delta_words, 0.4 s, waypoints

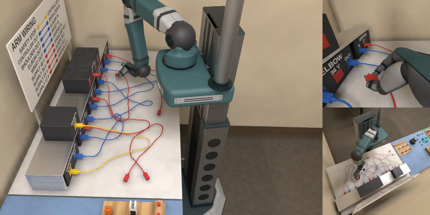R -227 967 1375, -73 67 12, 13 -3 99, 4, tips 16 33 124, 16 60 125, 6 45 63. Base. Camera 1814, 1 66 75, 100 -1 0

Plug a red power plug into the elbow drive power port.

R left 42 up 4 away 7 tipaway 8 ccw 10 tipright 7 close 4t502514496i502486495m500499500 B500500500
